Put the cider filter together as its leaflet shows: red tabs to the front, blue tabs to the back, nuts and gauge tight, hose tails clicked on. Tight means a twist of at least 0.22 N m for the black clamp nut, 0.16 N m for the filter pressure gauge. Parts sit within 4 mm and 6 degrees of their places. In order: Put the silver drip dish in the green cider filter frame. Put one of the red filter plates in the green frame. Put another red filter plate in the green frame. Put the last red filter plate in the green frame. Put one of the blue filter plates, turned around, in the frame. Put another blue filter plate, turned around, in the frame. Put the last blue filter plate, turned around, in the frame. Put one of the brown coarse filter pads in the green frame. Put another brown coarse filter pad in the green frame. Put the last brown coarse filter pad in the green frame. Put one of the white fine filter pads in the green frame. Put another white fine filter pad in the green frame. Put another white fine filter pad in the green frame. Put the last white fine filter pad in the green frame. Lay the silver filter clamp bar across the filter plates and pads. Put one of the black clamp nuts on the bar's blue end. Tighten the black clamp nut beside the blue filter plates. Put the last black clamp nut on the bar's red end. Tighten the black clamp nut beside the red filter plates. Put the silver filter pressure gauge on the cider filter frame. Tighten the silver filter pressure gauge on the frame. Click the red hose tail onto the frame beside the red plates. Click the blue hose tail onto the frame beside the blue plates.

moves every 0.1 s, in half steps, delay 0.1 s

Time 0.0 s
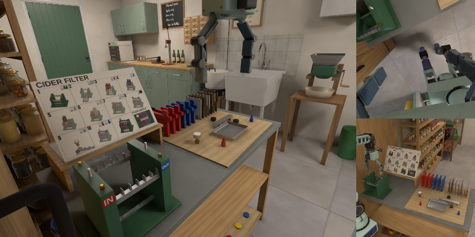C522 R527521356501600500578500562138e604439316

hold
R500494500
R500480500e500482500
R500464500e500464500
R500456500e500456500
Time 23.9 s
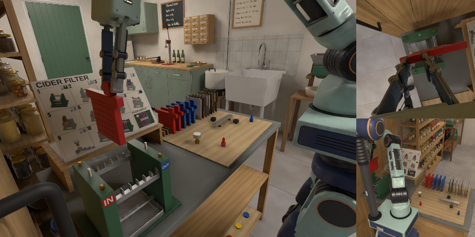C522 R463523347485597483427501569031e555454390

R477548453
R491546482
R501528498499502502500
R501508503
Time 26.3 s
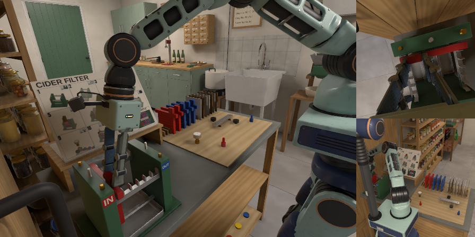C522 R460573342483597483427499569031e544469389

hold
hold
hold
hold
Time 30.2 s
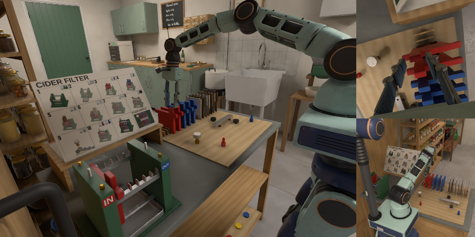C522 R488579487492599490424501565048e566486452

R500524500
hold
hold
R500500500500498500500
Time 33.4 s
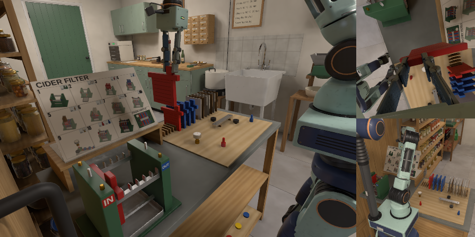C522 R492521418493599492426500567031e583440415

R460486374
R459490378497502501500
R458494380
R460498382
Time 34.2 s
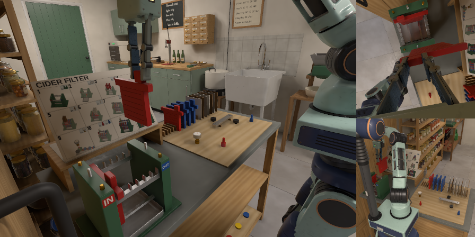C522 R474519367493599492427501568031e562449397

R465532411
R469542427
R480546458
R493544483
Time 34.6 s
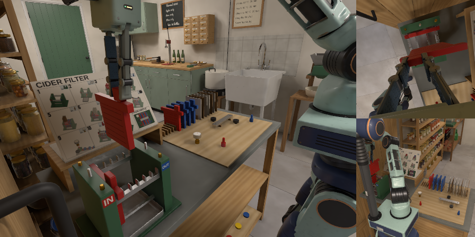C522 R467527349493599492427501569031e553457389

R499526497
R499508502
hold
hold
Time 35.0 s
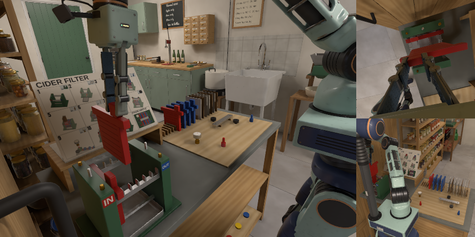C522 R467532348493599491427501569031e552457389

R503518503499500504500
R503540503498500508500e510490522
R501552503
R500556500
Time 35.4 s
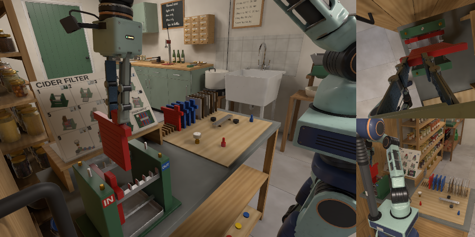C522 R467540348489599490427499569031e553457392

R500554500
R502548501
R502544501
R500548500
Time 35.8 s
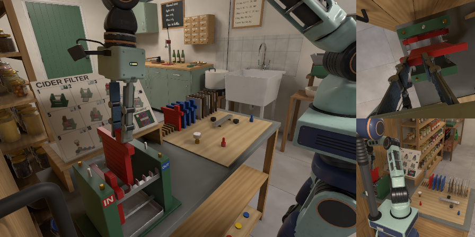C522 R467551348489599490427499569031e551459393

R500566500
R500580500
R500574500
R500554500
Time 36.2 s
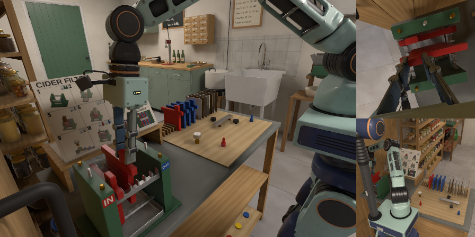C522 R467567348490599490427499569031e547464393

R502540501
R500530500
R502518501
hold
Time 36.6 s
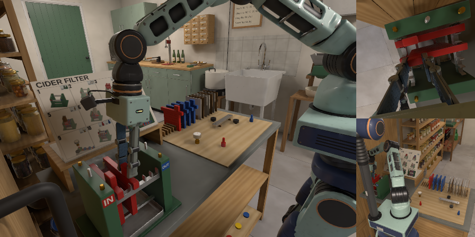C522 R467573348489599490427499568031e545467392

hold
R502502501500502500517
hold
hold
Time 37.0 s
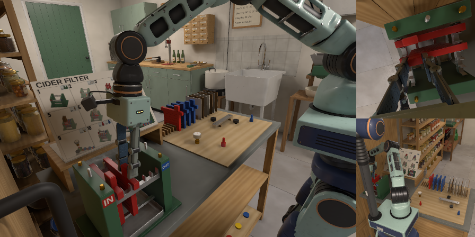C522 R467574348489599490428499569041e545467393

hold
hold
hold
hold
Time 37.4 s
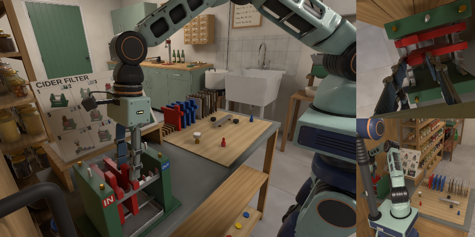C522 R467574348489599490428499569048e545467392

hold
R500480500
R501456504
R505442525502500501500
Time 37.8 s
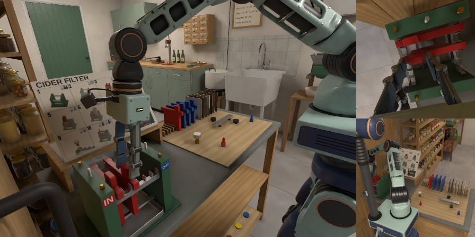C522 R467569349489599490428499569048e547465393

R510440549
R515452585501498496500
R521464614501498496500
R524476629501498496500
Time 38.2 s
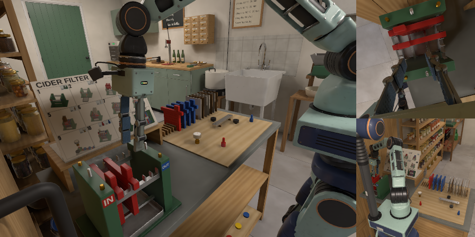C522 R470558366490599491427499569048e554457402

R524478629503500497500e537484562
R524482629504500495500e534488559
R525484627504498495500
R524484629503498497500
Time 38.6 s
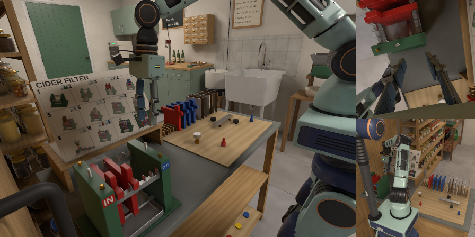C522 R476554394492599493426499568048e562454414

R524486629503500497500
R523486631503500497500
R524486629503498497500
R525488627504498495500
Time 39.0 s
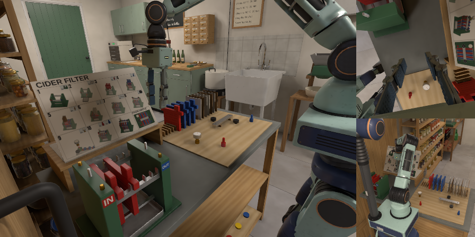C522 R481551423494600494426500567048e569453424

R523494625
R524502623503500497500
R524506621505498497500
R522514616505498497500
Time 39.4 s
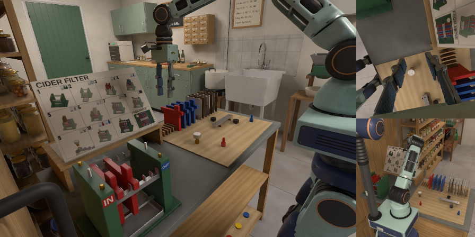C522 R487550449497600496425500566048e571457433

R519520611503500497500
R520528607503500497500
R521532605
R519536598504498499500
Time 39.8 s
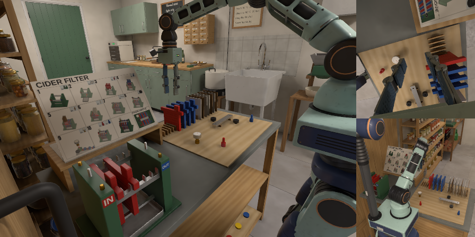C522 R491556473499600497425501566048e571466442

R517542591
R516548583503500497500
R513552571
R506556546
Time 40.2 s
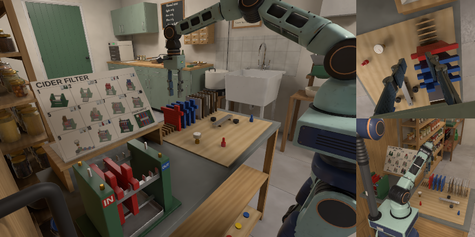C522 R495566491501600498424502565048e568478449

R504558527e498536518
R501558511e500528513
R499554504502500501500e498520506
R500548500e496516505
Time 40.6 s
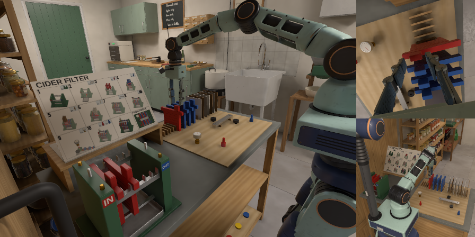C522 R495578495500600499424501565048e567485452

R501542498e498516506
R500524500502500501500
hold
hold
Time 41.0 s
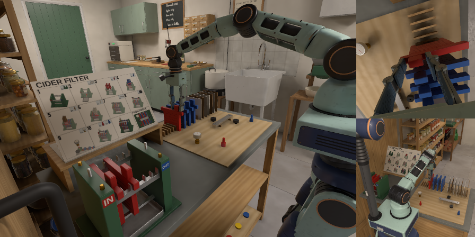C522 R495584495501600500424501565048e567487453

hold
R500500500500500500460
R500500500500500500460
R500500500500500500460
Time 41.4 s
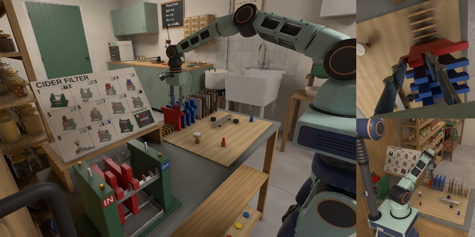C522 R495584495500600500424501565037e567487453

R500500500500500500463
hold
hold
hold
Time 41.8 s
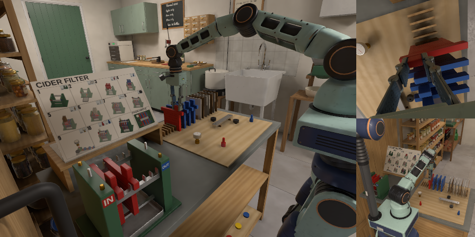C522 R495584495500600500424500565031e567487453

hold
R500480500
R501456498
R502434488
R503424471
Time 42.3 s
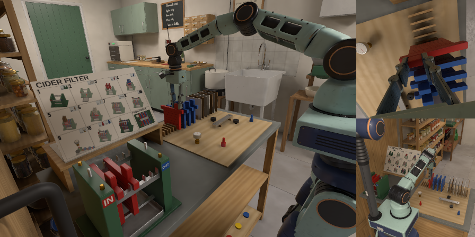C522 R495578494501600500424501565031e568482451

R506424435
R514428404
R517430386500502500500
R516430383
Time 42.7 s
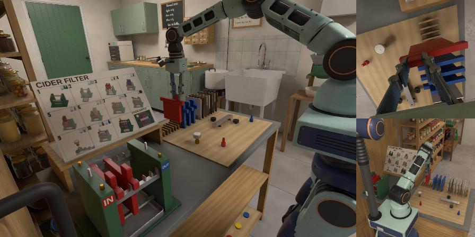C522 R497562478500600501424500565031e575463442

R513434387
R508434383
R502436381498502499500
R497438377
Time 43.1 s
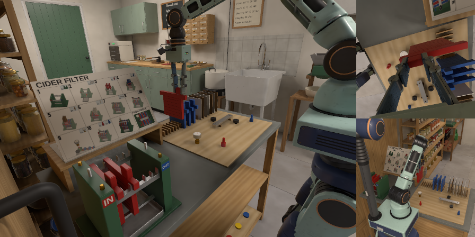C522 R500548454500600501425500566031e581449429

R491440376e509468451
R484444378e502476454
R478448378498502499500
R472452376
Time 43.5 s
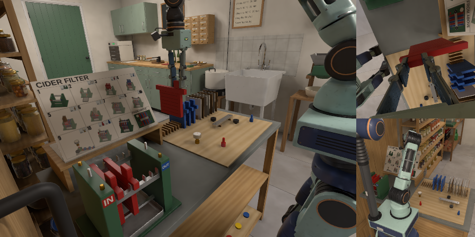C522 R498536427500600501426500567031e582442418

R465458378
R460462380
R458466380498502499500
R458470382
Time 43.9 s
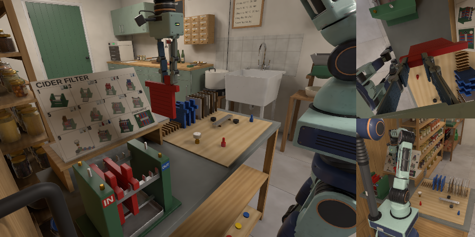C522 R490527401501600500426501568031e574443409

R460480389
R460486389499500502500
R461494391
R462504396499502502500
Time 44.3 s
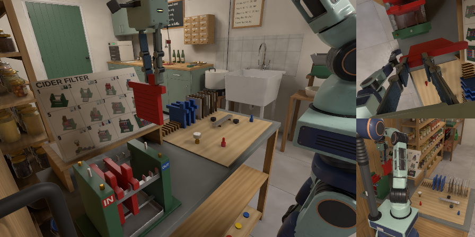C522 R481523376502600500427501568031e563449400

R465518405
R469530419
R479540447
R491544476
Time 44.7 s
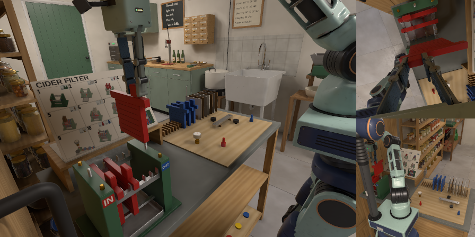C522 R474527357502600501427501569031e553456390

R499528496
hold
hold
hold
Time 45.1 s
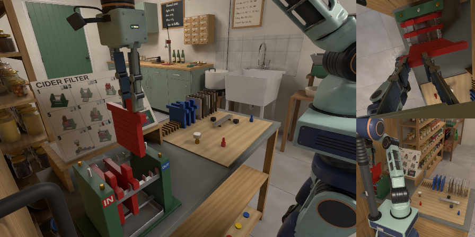C522 R474533355501600500428501569031e553457391

R502520501
R502542501501500503500
R501556503e494506513
R500556500
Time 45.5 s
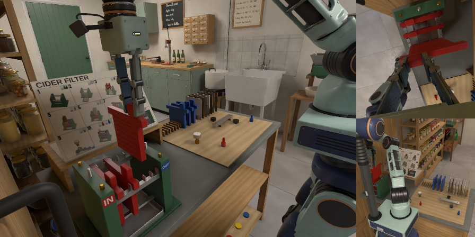C522 R474539355500600501427500569031e553457392

R500552500
R500546500
R500544500
R500550500
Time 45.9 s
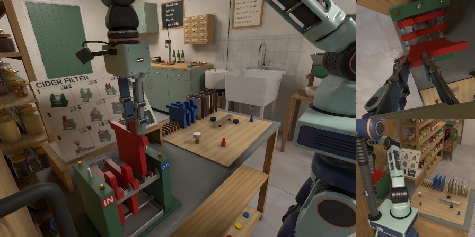C522 R474550355500600501427500569031e550460393

R500566500
R502580501
R500572500
R500552500
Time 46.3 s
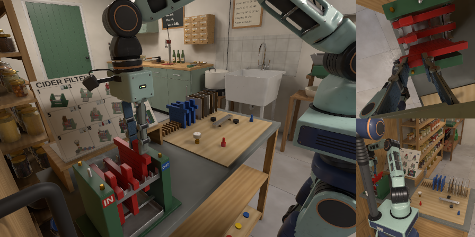C522 R474565356501600501427500569031e546465393

R502538501
R500528500
R500516500
hold
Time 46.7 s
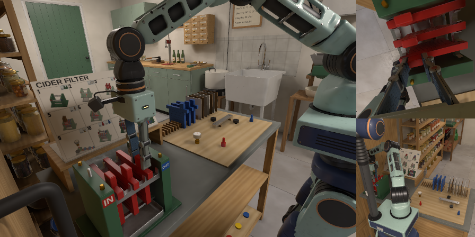C522 R474574356500600500427500569031e545468393

hold
R500500500500500500517
hold
hold
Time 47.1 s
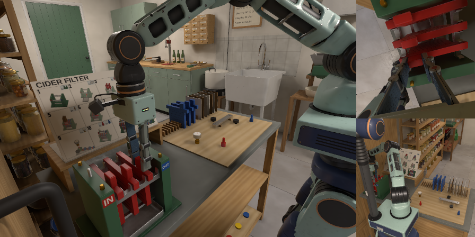C522 R474574355500600500427500569037e544468393

hold
hold
hold
R500478500
R501456503500502500500
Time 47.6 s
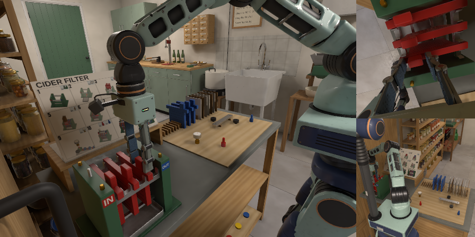C522 R474573356501600501427500569048e545467393

R506442521499512502500
R511440543499526502500
R519448579499546504500
R528464610500562506500
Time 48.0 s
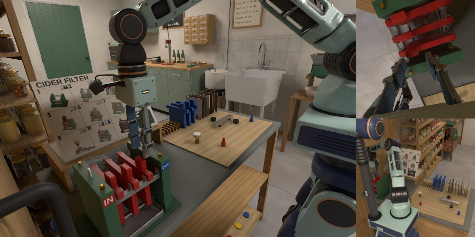C522 R476561362499600500438499578048e553458397

R531478625502566507500e559450540
R532486630505568506500e555458532
R531494625506566506500e546468521
R531496627506568506500
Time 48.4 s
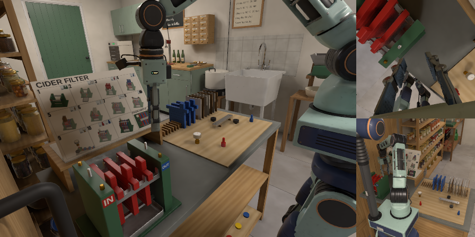C522 R482557389494600504484495599048e565448404

R531496627506566506500
R532498630506568506500
R532500630508568507500
R533500628508566507500
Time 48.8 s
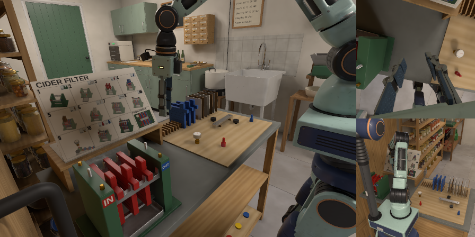C522 R489556417493599512535491593048e572444407

R533498628508566507500
R533500628506566506500
R532500630506566506500
R533500628508566507500
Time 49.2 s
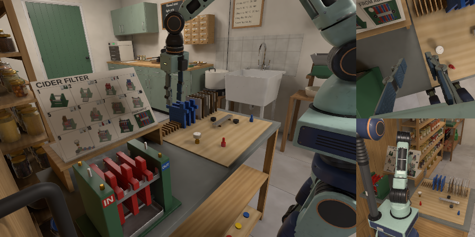C522 R497556445496598520576490564048e573445411

R531498625508566507500
R533500626508566507500
R533502628508566507500
R532504624508564507500
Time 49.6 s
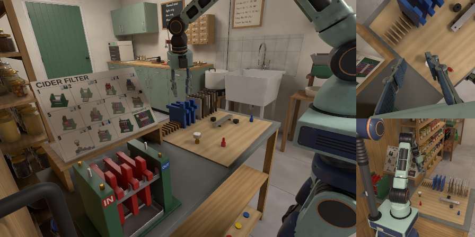C522 R504556473503597526598492518048e569450417

R531508619508562507500
R527514612509560505500
R528520610508560502500
R526526603508556502500
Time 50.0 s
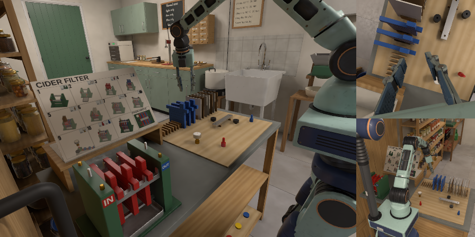C522 R510558498513595527595496470048e563461428

R525536592508552502500
R521544578508546501500
R513556552507530498500
R505560525503514499500
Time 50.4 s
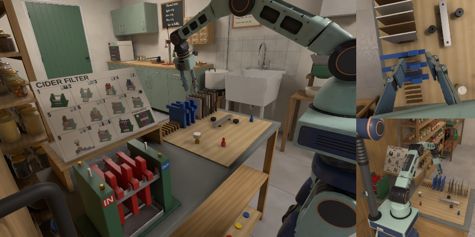C522 R516567517522594525578498437048e557479438

R502558507
R502554501
R498550499e499514504
R498540499e500512506
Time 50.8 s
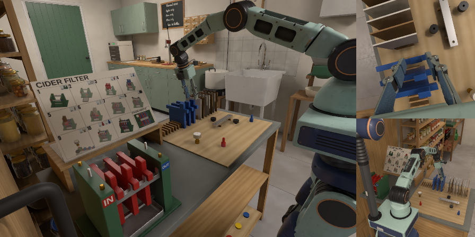C522 R516579519524594524576498435048e555485440

R500522500
hold
hold
hold
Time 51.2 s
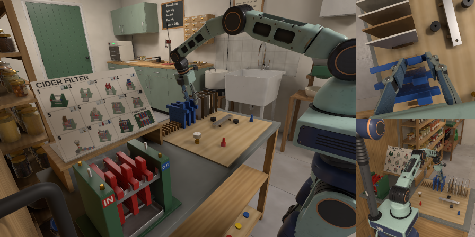C522 R516583519523594525576498435048e555486441

R500500500500500500460
R500500500500500500460
R500500500500500500460
R500500500500500500462
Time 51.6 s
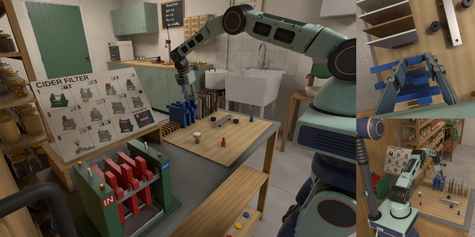C522 R516583519523594525576498435032e555486441

hold
hold
hold
hold
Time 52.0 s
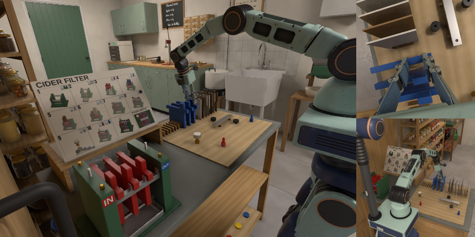C522 R516583519523594525576498435031e555486441

R500478500
R500454500
R497430503502496501500
R495414509502490501500
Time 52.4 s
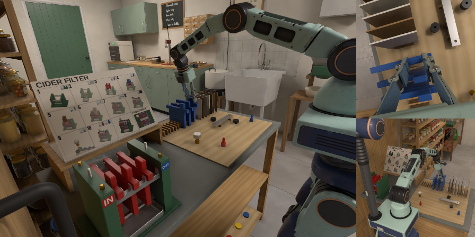C522 R516577519523594525576498435031e556482440

R487394521500476500500
R480378531500462500500
R474370529500452500500
R472370516502448501500
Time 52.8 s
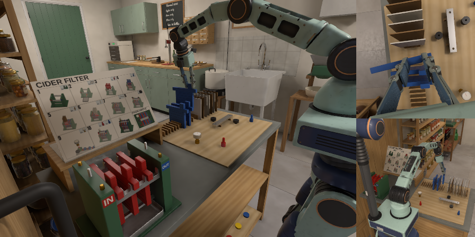C522 R512553524517594529588498453031e561475440

R471374486502442501500
R471382453500436500500
R474406418500438500500
R475434393500442500500
